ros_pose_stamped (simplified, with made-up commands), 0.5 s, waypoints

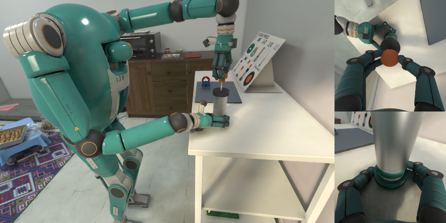R 544 11 796, 69 67 -28, 72 -69 12, 65, tips 0 -42 145, 12 37 145, -12 42 146. L 546 11 988, 1 -2 -100, 52 86 -1, 29, tips 0 24 144, 12 -22 146, -12 -22 146. Base. Camera 459 -687 1205, -18 86 -47, 98 16 -7
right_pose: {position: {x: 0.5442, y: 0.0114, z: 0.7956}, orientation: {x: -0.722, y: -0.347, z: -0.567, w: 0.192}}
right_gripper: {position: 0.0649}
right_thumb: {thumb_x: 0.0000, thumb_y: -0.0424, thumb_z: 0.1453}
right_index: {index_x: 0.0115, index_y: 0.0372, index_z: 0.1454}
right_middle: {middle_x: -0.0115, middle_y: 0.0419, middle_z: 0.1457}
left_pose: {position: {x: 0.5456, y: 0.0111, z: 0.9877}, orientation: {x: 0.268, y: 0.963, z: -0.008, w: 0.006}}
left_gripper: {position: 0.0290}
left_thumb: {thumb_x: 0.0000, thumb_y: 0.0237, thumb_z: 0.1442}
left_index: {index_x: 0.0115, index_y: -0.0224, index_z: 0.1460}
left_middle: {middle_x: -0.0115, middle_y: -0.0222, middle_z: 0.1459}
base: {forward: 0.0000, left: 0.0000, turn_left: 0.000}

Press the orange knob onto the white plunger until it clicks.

right_pose: {position: {x: 0.5452, y: 0.0112, z: 0.7951}, orientation: {x: -0.722, y: -0.347, z: -0.566, w: 0.192}}
right_gripper: {position: 0.0958}
right_thumb: {thumb_x: 0.0000, thumb_y: -0.0593, thumb_z: 0.1455}
right_index: {index_x: 0.0115, index_y: 0.0600, index_z: 0.1465}
right_middle: {middle_x: -0.0115, middle_y: 0.0566, middle_z: 0.1467}
left_pose: {position: {x: 0.5461, y: 0.0117, z: 0.9792}, orientation: {x: 0.267, y: 0.964, z: -0.006, w: 0.002}}
left_gripper: {position: 0.0142}
left_thumb: {thumb_x: 0.0000, thumb_y: -0.0022, thumb_z: 0.1330}
left_index: {index_x: 0.0115, index_y: -0.0014, index_z: 0.1386}
left_middle: {middle_x: -0.0115, middle_y: -0.0012, middle_z: 0.1387}
